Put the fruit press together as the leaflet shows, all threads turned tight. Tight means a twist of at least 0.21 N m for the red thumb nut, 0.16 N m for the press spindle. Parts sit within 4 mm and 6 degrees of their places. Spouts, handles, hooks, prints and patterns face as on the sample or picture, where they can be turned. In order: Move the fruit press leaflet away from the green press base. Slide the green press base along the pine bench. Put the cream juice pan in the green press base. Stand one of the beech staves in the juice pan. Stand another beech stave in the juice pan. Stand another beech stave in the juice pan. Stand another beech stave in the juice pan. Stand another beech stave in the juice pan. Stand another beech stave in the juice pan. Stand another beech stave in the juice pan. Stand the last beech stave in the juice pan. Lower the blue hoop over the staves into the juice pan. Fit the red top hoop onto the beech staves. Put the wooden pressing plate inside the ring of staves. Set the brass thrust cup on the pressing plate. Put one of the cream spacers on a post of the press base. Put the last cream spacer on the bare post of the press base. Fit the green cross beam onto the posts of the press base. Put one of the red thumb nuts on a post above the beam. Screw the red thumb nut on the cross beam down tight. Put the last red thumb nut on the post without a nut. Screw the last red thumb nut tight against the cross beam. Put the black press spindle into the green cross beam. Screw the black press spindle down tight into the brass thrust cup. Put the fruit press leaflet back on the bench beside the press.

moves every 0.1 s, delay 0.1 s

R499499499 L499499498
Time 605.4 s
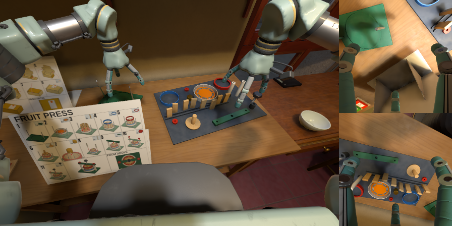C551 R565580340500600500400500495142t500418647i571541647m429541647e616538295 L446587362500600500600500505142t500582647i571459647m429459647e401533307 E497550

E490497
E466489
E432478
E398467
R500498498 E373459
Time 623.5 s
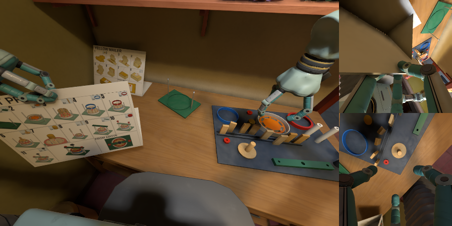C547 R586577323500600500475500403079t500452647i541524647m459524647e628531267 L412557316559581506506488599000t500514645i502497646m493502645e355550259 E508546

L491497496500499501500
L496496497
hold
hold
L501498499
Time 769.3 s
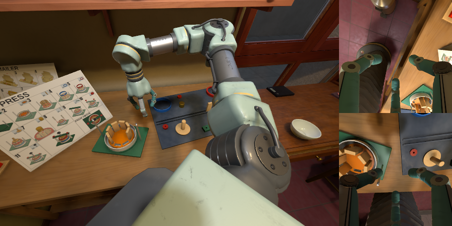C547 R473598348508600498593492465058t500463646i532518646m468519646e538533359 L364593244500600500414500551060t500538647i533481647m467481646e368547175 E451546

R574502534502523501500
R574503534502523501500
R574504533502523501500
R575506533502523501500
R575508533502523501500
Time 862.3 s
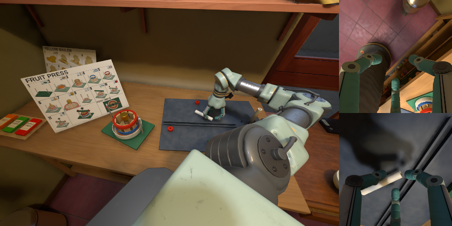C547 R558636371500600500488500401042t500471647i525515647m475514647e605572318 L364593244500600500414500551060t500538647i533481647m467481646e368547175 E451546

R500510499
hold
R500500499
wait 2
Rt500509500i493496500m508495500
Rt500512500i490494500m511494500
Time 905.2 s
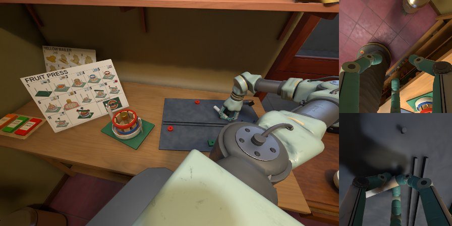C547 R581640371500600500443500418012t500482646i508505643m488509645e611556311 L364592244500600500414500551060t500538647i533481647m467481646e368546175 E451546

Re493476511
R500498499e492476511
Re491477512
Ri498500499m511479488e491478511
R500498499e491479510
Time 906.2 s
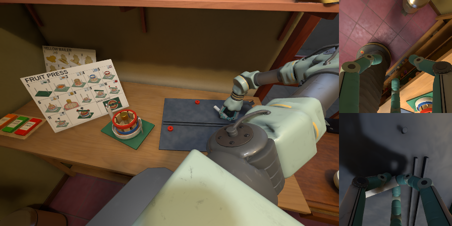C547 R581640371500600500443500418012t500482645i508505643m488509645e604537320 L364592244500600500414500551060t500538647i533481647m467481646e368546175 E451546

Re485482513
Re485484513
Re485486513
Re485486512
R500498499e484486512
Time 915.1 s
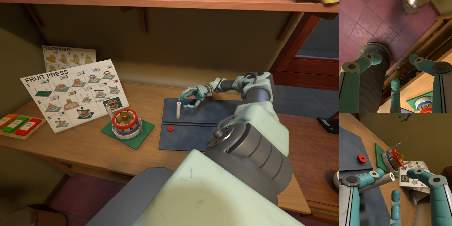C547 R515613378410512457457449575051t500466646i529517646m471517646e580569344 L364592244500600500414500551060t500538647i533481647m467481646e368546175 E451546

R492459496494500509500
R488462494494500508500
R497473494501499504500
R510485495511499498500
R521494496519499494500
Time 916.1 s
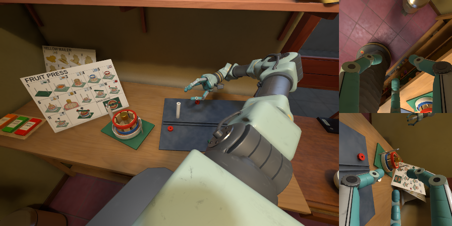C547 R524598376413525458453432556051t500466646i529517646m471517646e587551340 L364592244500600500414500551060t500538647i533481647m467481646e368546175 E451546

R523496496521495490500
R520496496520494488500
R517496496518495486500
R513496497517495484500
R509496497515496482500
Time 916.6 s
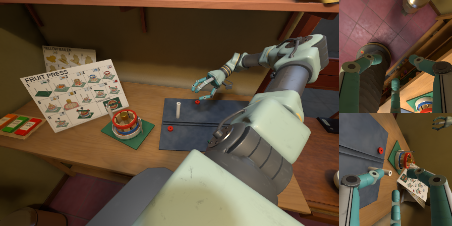C547 R533599375422550463438428531051t500466646i529517646m471517646e590538336 L364592244500600500414500551060t500538647i533481647m467481646e368546175 E451546

R506496497514497480500
R503496497513498479500e499471489
R501496498512499479500
R499497498511500479500
R499497498510500479500
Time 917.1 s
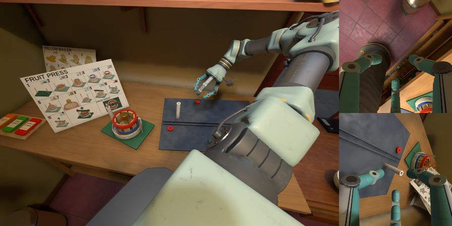C547 R535598375442577472418444516051t500466646i529517646m471517646e591525331 L364592244500600500414500551060t500538647i533481647m467481646e368546175 E451546

R498497497510501479500
R498497497511500479500
R497497497511500479500
R498497497511500478500
R498497497510500478500
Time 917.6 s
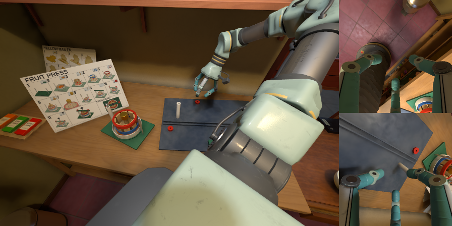C547 R535598375469594486405470509051t500466646i529517646m471517646e584511328 L364592244500600500414500551060t500538647i533481647m467481646e368546175 E451546

R498498497510500479500
R498498498509500481500
R498498498508500484500
R499498498506500490500
R500499498503500495500
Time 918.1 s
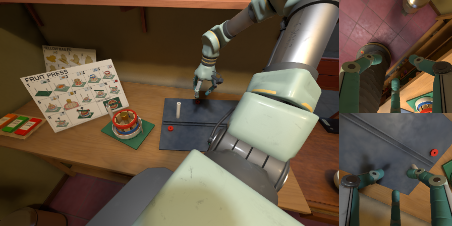C547 R536598375498600499400498507051t500466646i529517646m471517646e569497329 L364592244500600500414500551060t500538647i533481647m467481646e368546175 E451546

hold
hold
hold
hold
hold
R502499496e504503501
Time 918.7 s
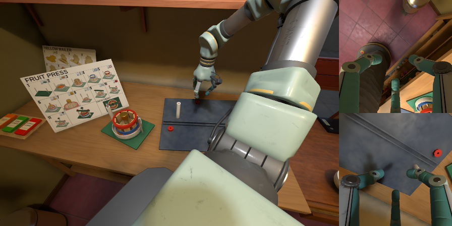C547 R536598375500600501400500507051t500466646i529517646m471517646e566494329 L364592244500600500414500551060t500538647i533481647m467481646e368546175 E451546

R504500494499499501500e509505500
R507501491497498501500e515508499
R509502488496497502500e519512499
R510504485495496502500e523515498
R511506483495495502500e527519497
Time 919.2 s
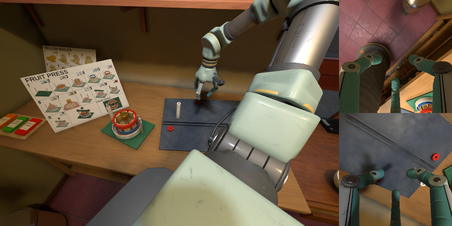C547 R538599372499600497400499505051t500466646i529517646m471517646e570497328 L364592244500600500414500551060t500538647i533481647m467481646e368546175 E451546

R510508480494494503500e529523498
R508509478494493503500e531528498
R505511477493491504500e532532499
R502513477493489504500e531538501
R498514476493487504500e528542503
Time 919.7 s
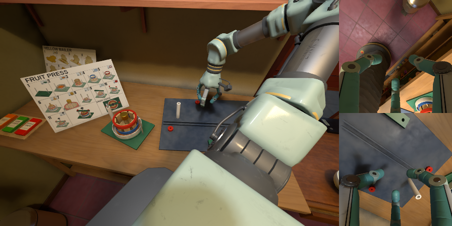C547 R541604364495599488400494495051t500466646i529517646m471517646e583506326 L364592244500600500414500551060t500538647i533481647m467481646e368546175 E451546

R494514477494485504500e525545504
R489514478495484504500e520548507
R485513480496482504500e515550510
R480511483497481504500e509551514
R477508485498480503500e502549517
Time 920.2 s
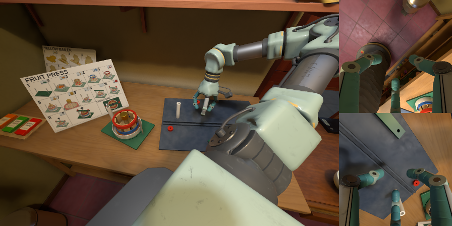C547 R537610355492597479405487473051t500466646i529517646m471517646e594525327 L364592244500600500414500551060t500538647i533481647m467481646e368546175 E451546

R473505488500480503500e496547519
R471502491502479502500e490543521
R469498493504480502500e486540522
R469494496505480501500e481536524
R469491498507481501500e477529524
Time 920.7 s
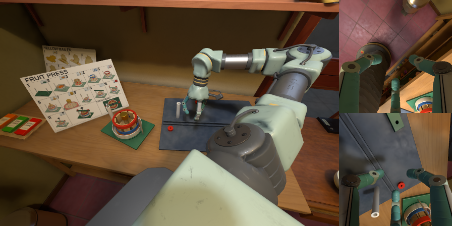C547 R525612351495598478417484446051t500466646i529517646m471517646e593543334 L364592244500600500414500551060t500538647i533481647m467481646e368546175 E451546

R469489499508482500500e474524523
R470486500508484500500
R473485500508486500500
R476483501508488500500e475509518 Le501500502
R479484501508489500500e477506517
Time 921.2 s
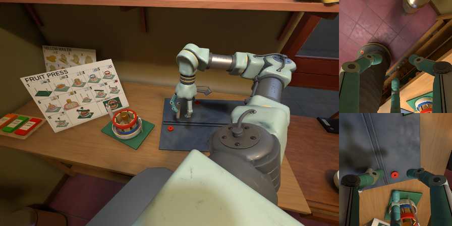C547 R513607352499599489433491426051t500466646i529517646m471517646e583553343 L364592244500600500414500551060t500538647i533481647m467481646e368546175 E451546

R481484501508491500500e479501514 Le500500503
R485487500506492500500
R488489500505494500500
R492491500504496500500
hold
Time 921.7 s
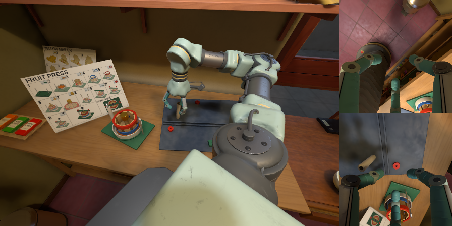C547 R506602353500600498443499418051t500466646i529517646m471517646e576555349 L364593244500600500414500551060t500538647i533481647m467481646e368546175 E451546

hold
R500498499
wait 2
R500492499t500494500i506503500m494503500
R501484501500499500500
R502476510500496500500
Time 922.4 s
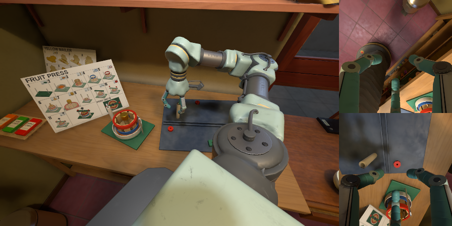C547 R505601353500600500444500417053t500465646i530517646m470518646e574555349 L364593244500600500414500551060t500538647i533481647m467481646e368546175 E451546

R504474521500493500500m498501500
R506482531500489500500
R508495537500488500500
R509509540500486500500
R510518540501487500500
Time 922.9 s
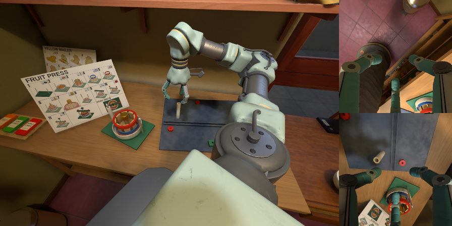C547 R506593362500600499453499412064t500460646i535520646m465520646e573553350 L364593244500600500414500551060t500538647i533481647m467481646e368546175 E451546

R508526533501489500500
R506532523501492500500
R503531512
R502525504
R501514500
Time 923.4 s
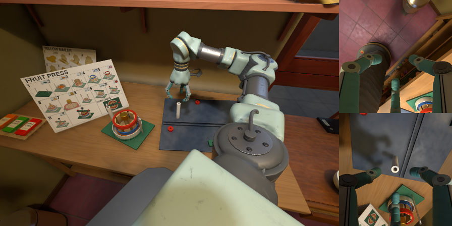C547 R509604375500600499467499406064t500460646i535520646m465520646e574556349 L364593244500600500414500551060t500538647i533481647m467481646e368546175 E451546

hold
R500500498
hold
hold
R501504498t500508500i493496500m507496500
R502511497t500512500i490494500m510494500
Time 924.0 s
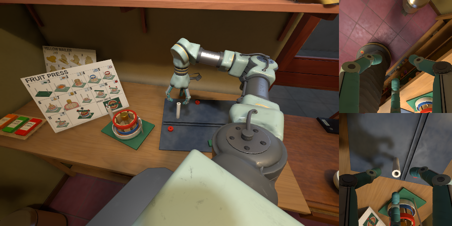C547 R509608375500600500467500406064t500460646i535520646m465520646e575556349 L364593244500600500414500551060t500538647i533481647m467481646e368546175 E451546

R502521497t500512500i490494500m510494500
R502527497t500512500i490494500m510494500
R501530498t500512500i490494500m510494500
R501529498t500512500i490494500m510494500
R501526499501500500500t500502499i497499499m503498499
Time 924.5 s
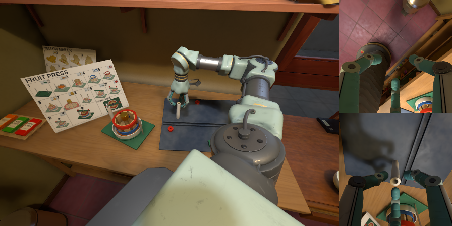C547 R510617375500600500467500406032t500478647i521512647m479512647e575558349 L364593244500600500414500551060t500538647i533481647m467481646e368546175 E451546

R501520499t500508497i489494495m511494495
R500512499t500501500i497499500m503498500
R500505499t500509497i490494496m510494496
Rt500515493i483490490m518490490
Rt500520488i477486483m523486483
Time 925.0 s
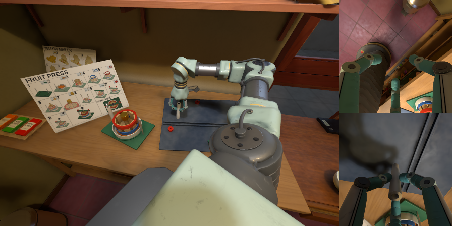C547 R510625375500600500467500406016t500484646i514508646m486508646e575559349 L364593244500600500414500551060t500538647i533481647m467481646e368546175 E451546

Rt500520489i478486484m522486484
Ri479486485
Rm521486485
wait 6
R501493499
R501485499m520485485
R500473499
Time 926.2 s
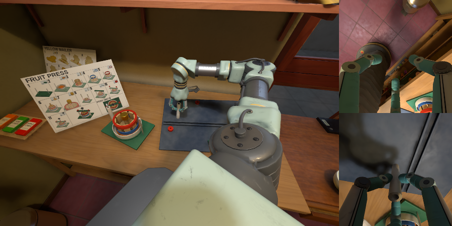C547 R510625375500600500467500406013t500485645i512508644m488508645e575559349 L364593244500600500414500551060t500538647i533481647m467481646e368546175 E451546

R497463497
R488455492500499500500
R477450485e479493512 Le500501502
R464449478500498500500i480485486e467492518
R455449473
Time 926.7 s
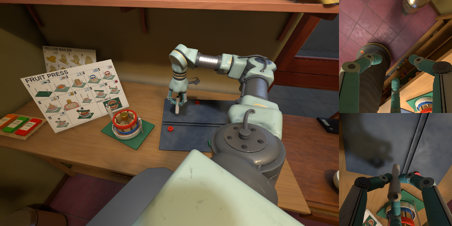C547 R507611373500600500467500406013t500485645i512508644m488508645e573557350 L364592244500600500414500551060t500538647i533481647m467481646e368546175 E451546

R450450469500498499500
R448451468499498499500
R448452467499498500500
R450456466500498500500
R454463466500498500500
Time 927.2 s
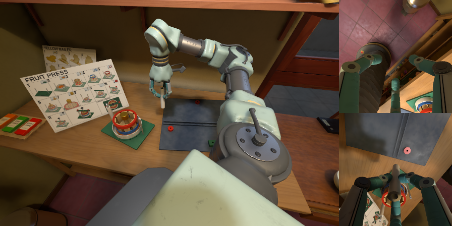C547 R486590361501600500470500405013t500485646i512507645m488508645e554551358 L364592244500600500414500551060t500538647i533481647m467481646e368546175 E451546

R459472467500498500500e451481506
R462481468t500520489i480485486m519484486e455483503
R466489469500498501500
R471503473
R477516479
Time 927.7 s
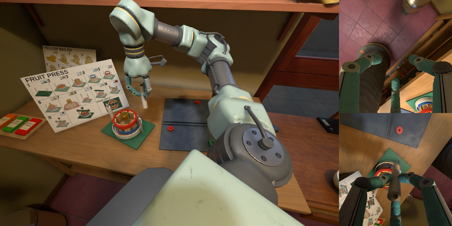C547 R469579348501600501472501404013t500485646i512507645m487507645e533544361 L364592244500600500414500551060t500538647i533481647m467481646e368546175 E451546

R486523488499499500500
R493522494
R499514498
hold
hold
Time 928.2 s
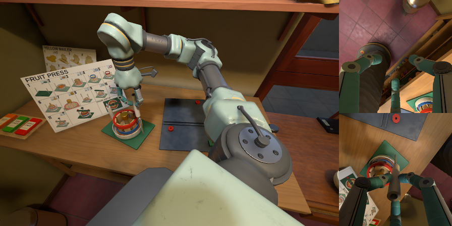C547 R462586342501600500474500403013t500485646i512507645m487507645e526549361 L364592244500600500414500551060t500538647i533481647m467481646e368546174 E451546

hold
Rt500520488i482485486
hold
hold
R501499500
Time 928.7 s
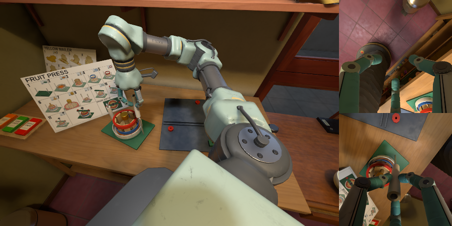C547 R462587343500600500474500403013t500485646i512507645m487507645e527549361 L364592244500600500414500551060t500538647i533481647m467481646e368546175 E451546

R502499500
hold
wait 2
R501500499501500500500
R501501498502500500500
R501503498503500500500
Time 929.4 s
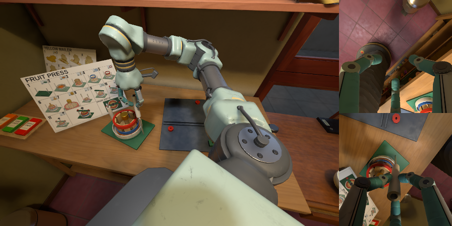C547 R462587343500600500474500403013t500484646i512507645m487507645e527549361 L364592244500600500414500551060t500538647i533481647m467481646e368546175 E451546

R501504498503500500500
R501505498503500500500
R501505498
R501506498
R501506499
